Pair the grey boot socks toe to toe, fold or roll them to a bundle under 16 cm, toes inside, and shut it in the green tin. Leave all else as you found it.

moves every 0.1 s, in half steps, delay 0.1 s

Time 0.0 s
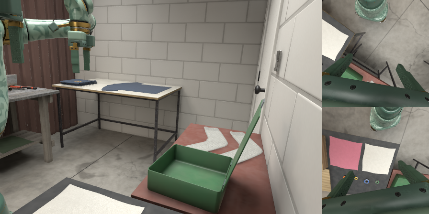C514 R422508353500600501496499600110e398470286 L429519441499600500496500600110e408475510

hold
B501504498
B505513494
L499500503 B511526489
B516538484
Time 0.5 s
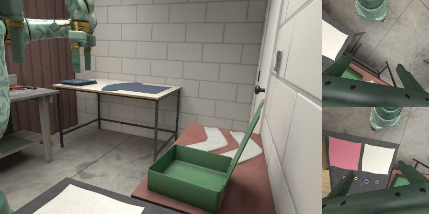C514 R422508355500600501497499600110e398470288 L430519443500600501497499600110e409475512

B520547480
R500498504 B522554477
B524558475
B524557476
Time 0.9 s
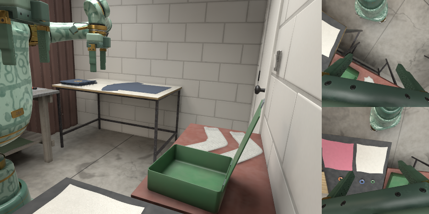C514 R429508374500600501505499600110e399470309 L442519461499600501504499600110e427475531

B523554477
B520547480
B516538483
B510526488
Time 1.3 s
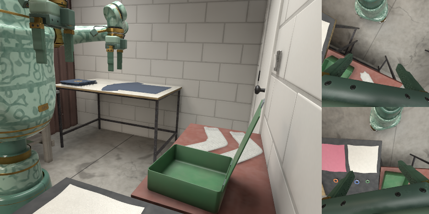C514 R435508388500600500510500599110e401470323 L454520475499600500510500600110e440475544

B505514494
B502505498
B502503499
B504505497
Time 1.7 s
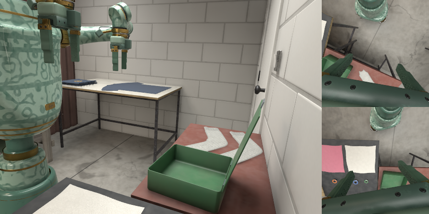C514 R436508391500600501512499599110e402470329 L456519478499600500512500599110e446475549

B507509495
B510513494
B512517493
B514519491
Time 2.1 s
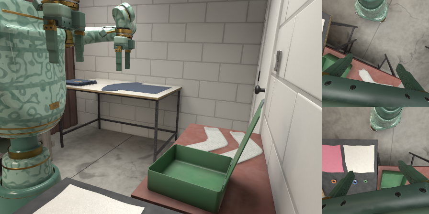C514 R439508395500600501514499599110e404470333 L461519481500600501513499599110e453475552

B515521489
B517524487
B520527486
B522530485
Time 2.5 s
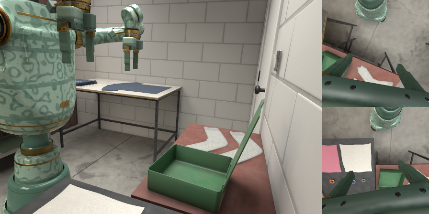C514 R445508401500600501517499598110e408470341 L470519486500600501517499599110e465475557

B523532484
B524534483
B526535482
B527536482
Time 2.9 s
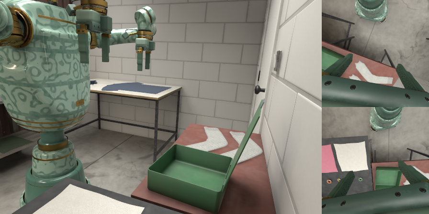C514 R454508408500600501521499598110e413470348 L482519492500600501521499598110e477475563

B528537481
B528539481
B529539480
B529540480
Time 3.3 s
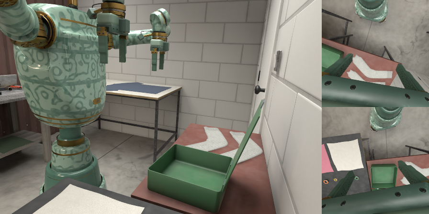C514 R466508418500600501528499596110e423470362 L500519500500600501528499596110e502475572

B530540480
B529540480
B529539480
B529539480
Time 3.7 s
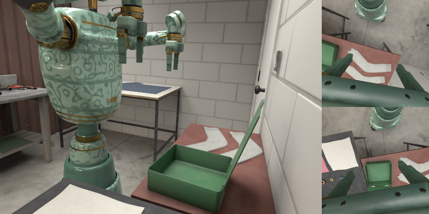C514 R477508426500600501533499594110e430470371 L516520506500600501533500595110e518475577

B529539480
B528537481
B527537481
B525534483
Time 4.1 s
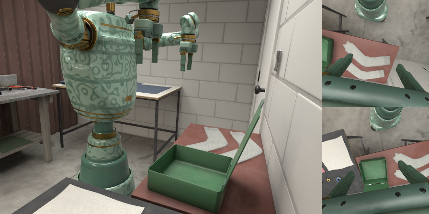C514 R491508435500600501539499592110e441470384 L535520512500600501539500592110e545475583

B524533484
B522531485
B521529485
B519526486
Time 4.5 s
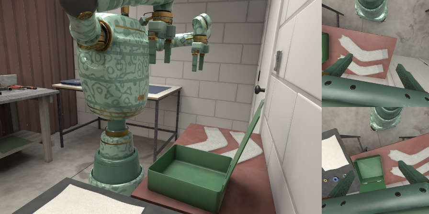C514 R500508440500600501543499590110e447470391 L547520515500600501543500591110e558475585

B517524488
B515521490
B513518491
B511515492
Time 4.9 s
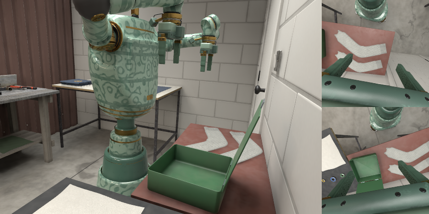C514 R508508444500600501546499589110e454470397 L557519517500600501546500589110e571475587

B509512494
B507509496
B505506497
hold
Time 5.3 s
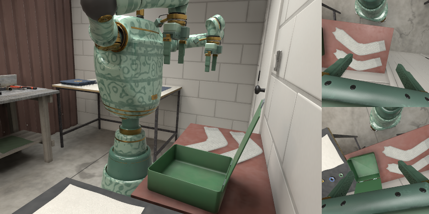C514 R512508445500600501547499588110e457470400 L563519518500600501547500588110e579475588

hold
hold
R515516500500504500460 L511512500500496500460
R539538498500508500460 L527530497500492500460
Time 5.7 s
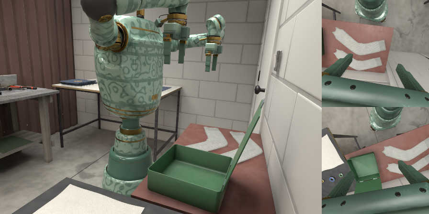C514 R513509445500600501548499588110e459470400 L563520518500600501546499589096e580476588

R560560498500510500460 L545550493500488500460
R573572496500512500500 L557560490500486500470
R577578497499514498500 L560566491500484500500
R579580496499516498460 L562570492499482498500
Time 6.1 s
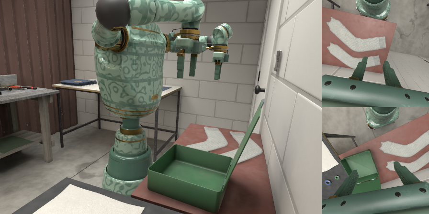C514 R526521445499600501555500584075e466475401 L573531516499600501539499592040e580480588

R579582496499516498470 L562572492499482498500
R579582496498516496500 L561570490499482498500
R575584496498516496500 L560572491499482498500
R571586497499518498500 L557576490499480498500
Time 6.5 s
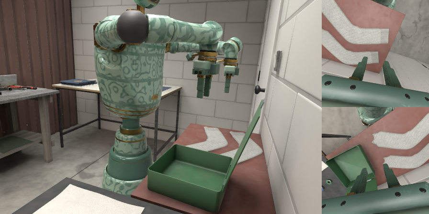C514 R543539444499600501565500576040e479484405 L586546514499600501526499597040e580488587

R568590496499516498500 L553578492499482498500e495548485
R566592495499514498500 L550580493499484498500e494552481
R559596496499514498500 L543584494499484498500
R552600499498514496500 L539586494499482498500
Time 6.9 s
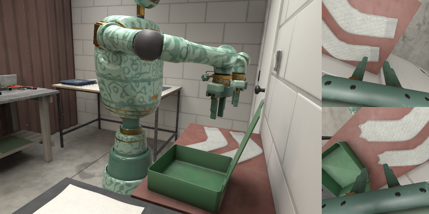C514 R558561443499600501574500567040e492497415 L598566512499600501512499599040e579500581

R547602497498514496500 L534584494499482498500
R542596497499514498500e529562551 L528578494497484499500
R532580499499512498500 L523564497497488499500
R522556499499508498500 L514542498499492498500
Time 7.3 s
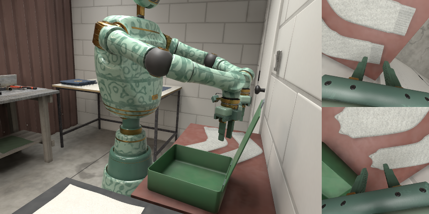C514 R566580442499600501580501560040e498507423 L604581511499600500501500600040e577508577

R513528499 L505520498
R504508500499502498500
R500498500
hold
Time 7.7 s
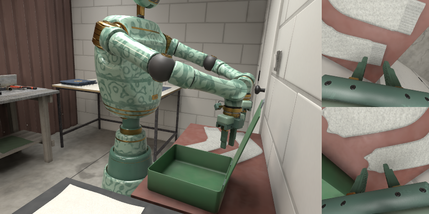C514 R569585442500600500582500558040e500511428 L605585511500600500499500600040e576511574

hold
L500498500
hold
R500498500
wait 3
R501512502 L499516498
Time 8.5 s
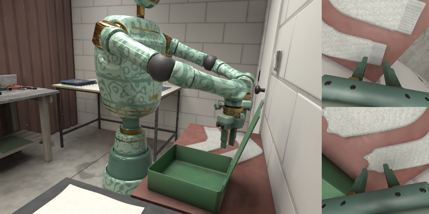C514 R569585442500600500582500558040e500511428 L606585511500600500499500600040e576511574

R501526502 L500534496
R502540504 L500550496
R502542504 L499552494
R501538502 L498546496
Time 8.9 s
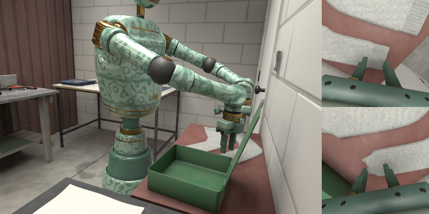C514 R569592442500600500581500558040e501514430 L606593510500600500499500600040e574514572

R501530502 L499534498
R500526500 L500528500
R500522500 L500522500
R498514501 L500512500
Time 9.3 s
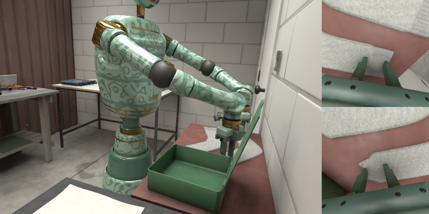C514 R570598442500600500582500558040e502518434 L606600509500600500499500600040e572518568

hold
hold
hold
R505502502500500500493 L498508496500500500493
R511502506 L500504489
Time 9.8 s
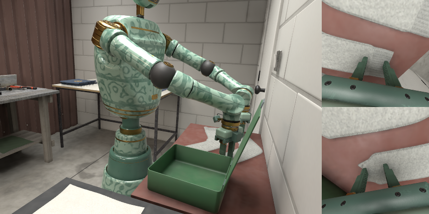C514 R569599443500600500582500558040e502519435 L606600509500600500499500600040e571518567

R512502508500500500493 L500504485
R512502508500500500493 L500504485498500501493
R510502507498500501493 L499504487
R510502507498500501493 L498504490500500500493
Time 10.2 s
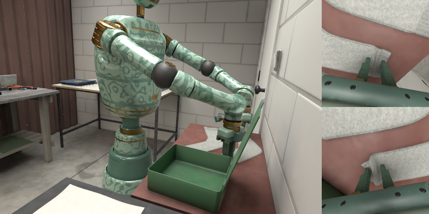C514 R572599444500600501582499558025e504519438 L606600507500600500499500600026e571518564

R506502504500498500493
R501502502500498500493 L499504498500500500493
R498502501500500500495
R498502501500500500496 L500504500500500500495
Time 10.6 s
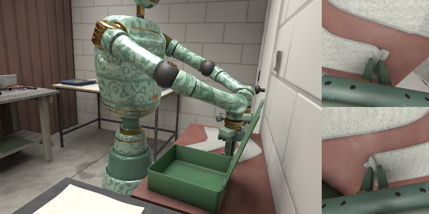C514 R573599445500600500581500558011e505518439 L606600505500600500499500600013e570518563

R500502500500500500497
L498504501500500500497
R499502498500500500497
hold
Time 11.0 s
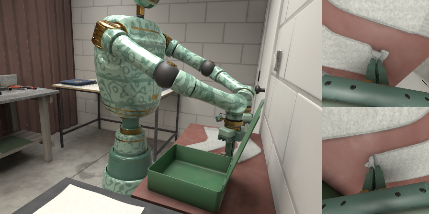C514 R573599445501600500581499558004e505518439 L606600505500600500499500600004e570518563

hold
R499502498499502503504
L498504501500500500504
R500502500500500500500
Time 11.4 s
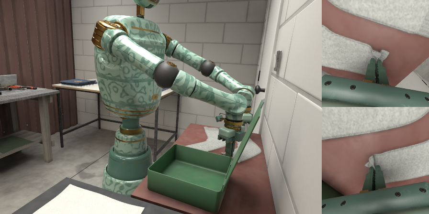C514 R573599445500600500581500558003e505518440 L606600505500600500499500600004e570518563

hold
hold
R496486502 L496488502
R491464504 L493466503
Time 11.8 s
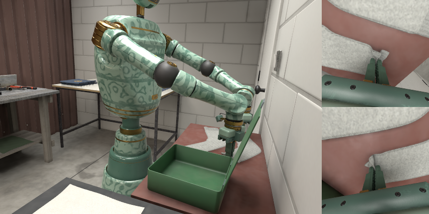C514 R573599445500600500581500558003e505518440 L606600505501600500499500600004e570518563

R478440510500502500500 L481440511500502500500e520476546
R461424520500504500500 L463424516500504500500
R438440532501504502500e459478437 L443438525
R418468543501504502500e452498445 L427468532501504502500
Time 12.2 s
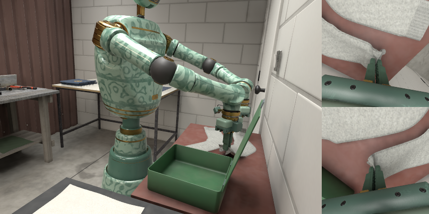C514 R567586448501600499582499557003e498512426 L600588507501600500500500600004e575512575

R413496545 L422496537
R418510543501504502500 L426510535501504502500
R428522536 L437522530
R443530530503502501500 L450530524
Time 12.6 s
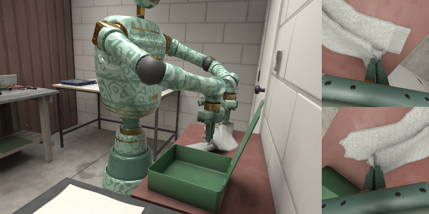C514 R550586457501600499584500555003e489515419 L585587515501600500503500600004e575514586

R452536525 L454538520501502502500
R458540523500502500500 L460542518
R461538520 L465538515500502500500
R468530516 L471530513
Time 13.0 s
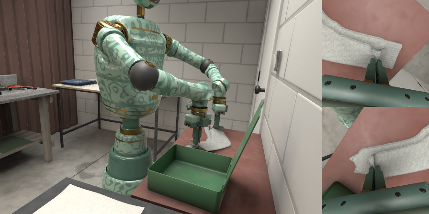C514 R541593461500600500584500554003e486519418 L576594519500600500504500600004e573517588

R481518511 L482518508
L493508503
hold
hold
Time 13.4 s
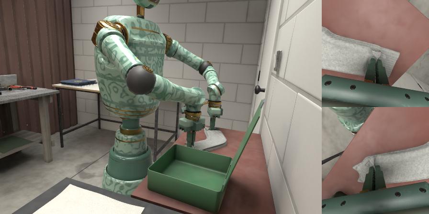C514 R537597464500600500585500553003e484521418 L572599521500600500504500600004e572520590

hold
R492496492503502497540 L499496507496500500540
R485496487506500493540 L498496514491500500540
R486508489504500494538 L498506514494500501530
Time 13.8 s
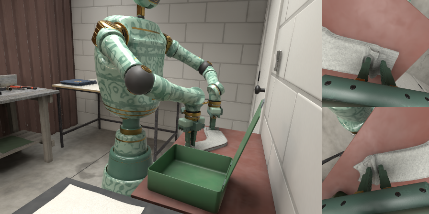C514 R536597462502600501585498553033e483521418 L572598521500600498504502600040e572520591

R491518495 L497518508
R497516499 L499516503
hold
R500504500 L501508502
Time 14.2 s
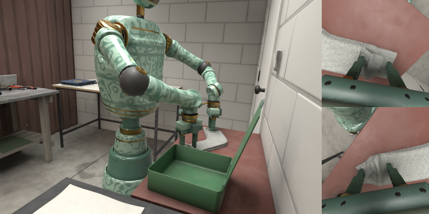C514 R534599462504600502585495553056e479522416 L572600523500600496504504600054e571520594

hold
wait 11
R506504504500500500493 L499506494498500501493
R514502507 L500504485
R517502510500500500493 L500504480498500501493
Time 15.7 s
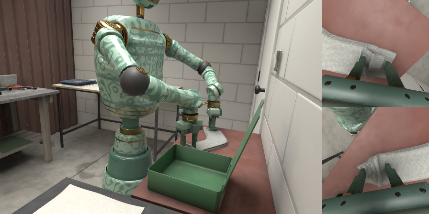C514 R535599462504600502585495553049e480522416 L572600522500600496504504600048e571520593

R517504510 L499504478
R515502509500500500493 L498504481499502498493
R512502508 L498504486
R509504505500500500493 L499504492500500500493
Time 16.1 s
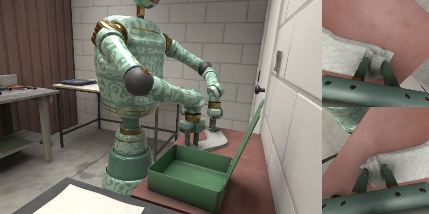C514 R538599464504600502585495553035e483523418 L572600518500600496505504600034e571521590

hold
R500502500500500500493 L500504500500500500493
hold
R498504501499500503493 L500504500500500500493
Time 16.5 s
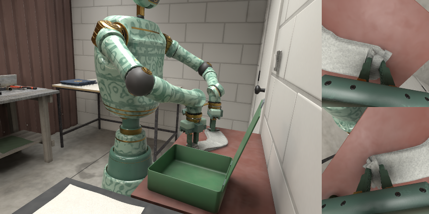C514 R539599464504600503585495553021e483523419 L572600517500600496505504600021e571521588

hold
R497504499500500500494 L499504503500500500494
hold
R497504499500500500497 L498506501500500500497
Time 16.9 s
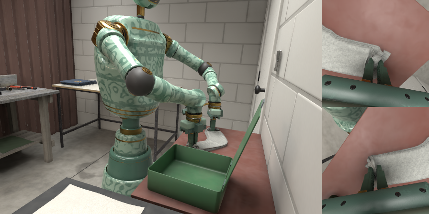C514 R539599464505600503585495553009e483523419 L572600517500600495505505600010e571521589

hold
R500504500 L498504501501500502497
R500504500499500503500
R500504500499500503497e498508505
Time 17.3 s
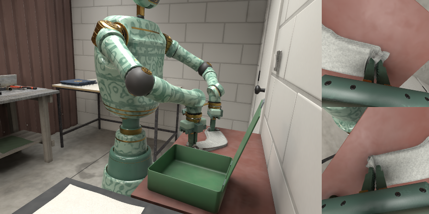C514 R539599464504600502585495553006e483523419 L572600517500600495505505600007e571521589

Re497508503 Le496508500
hold
R502490504502496499504 L501504502496500500500
R509468511503488497500 L501502502489500500500
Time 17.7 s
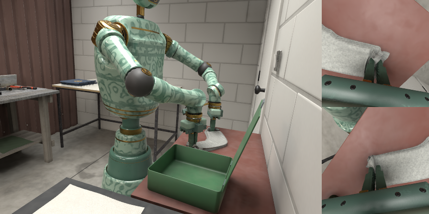C514 R539599464504600503584495553005e483524419 L572600517500600495505505600007e571522589

R521442523507480495500 L499500503478500501500
R531422536508472494500 L498498501468500501500
R544424550509468491500 L501494502463500501500
R561438565509466491500 L501492502461500502500
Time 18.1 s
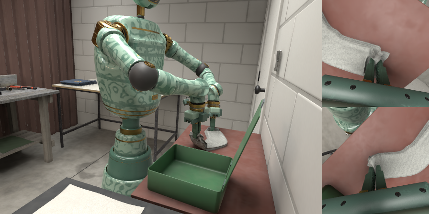C514 R546584472508599510572487568005e488516419 L572599517499597474505526596007e568524601

R570466574509466491500 L501492502461500502500
R572490580511466491500e554508559 L500492500463500501500
R566512576511468491500e544520564 L500492500468500501500
R558528566509470490500e535524563 L498492501476500500500
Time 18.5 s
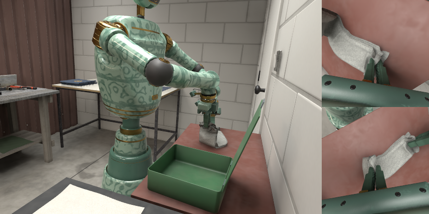C514 R559580486510598518554479581005e498515427 L572598517498588452504548588007e563525610

R544542550505480491500 L498494501485500500500
R531552536503492497500
R521552523501498497500
R514548516
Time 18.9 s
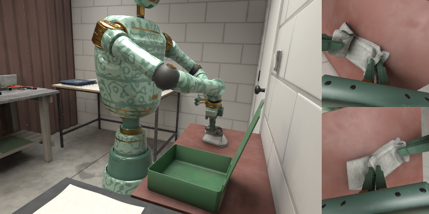C514 R568589496511597523543474586005e505520440 L572597517497583444504556583007e561525615

R508534508
R502516504
hold
hold
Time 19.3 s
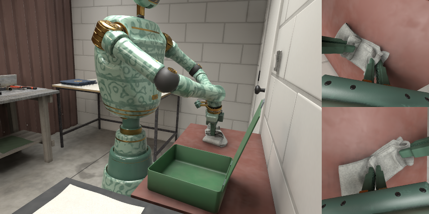C514 R570595498512597523543474586005e505524445 L572597517497583444504556583007e561525615

hold
hold
R497476493500500500540
R493452484
R483432466501502502500
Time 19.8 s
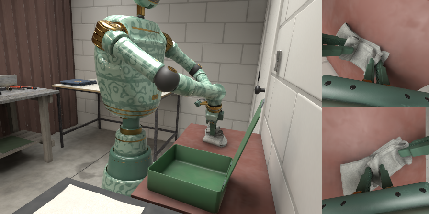C514 R570591497512597523543474586038e505523444 L572597517497583444504556583007e561525615

R474426446501506502500 L500496500
R464438424499512503500e462470423 L498484495505504498500
R458456409500516504500e448480422 L494468487512510497500
R456466401500518504500 L492452477520514496500
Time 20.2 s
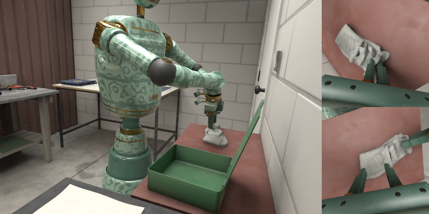C514 R563578484513597522549475584045e501515431 L572595517497584447506554584007e561525615

R456470399500520504500 L492442466525518493500
R459476411498522505500 L490444457527522492500
R462482425498526505500 L488454448529522492500
R470488443499532507500 L488468444530522493500
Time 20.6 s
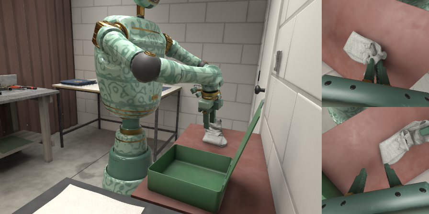C514 R554571463513597519564477574045e486510414 L570583508496594466523534591007e571518598

R475492454499536507500 L487476436528522494500
R480494459497536508500 L486488434527522492500
R477494458497538508500 L485500432529522492500
R475494459499538507500 L485512437527520492500
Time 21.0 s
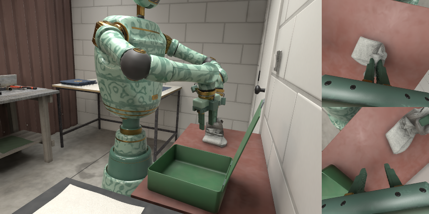C514 R550570454512598514580481557045e481509410 L567580496497599484538516591007e575513579

R476496460498536505500 L487524445524518494500
R479496461496536506500 L491536454515512495500
R479494463496536506500 L492544462507506497500
R483494471498528505500 L494544476
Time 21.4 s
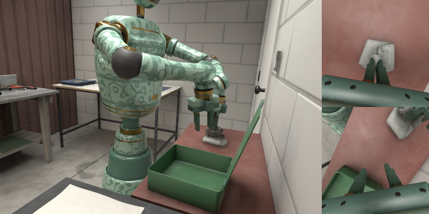C514 R545569445511599510593486533045e475508407 L565586484500600500548500588007e571511556

R487496480499518503500e485504496 L495540485
R491498491501510502500 L499524492
R497500497 L499508498
hold
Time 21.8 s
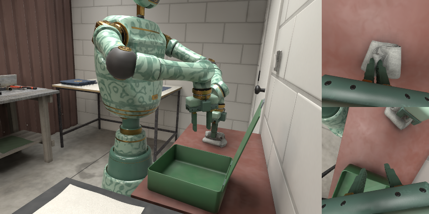C514 R542569442510599508597488521045e471508406 L564593481500600500548500588007e567516550

hold
hold
hold
R501498502500500500540 L500478500500500500538e503494503
R502498504498500501540 L499454503e512480508
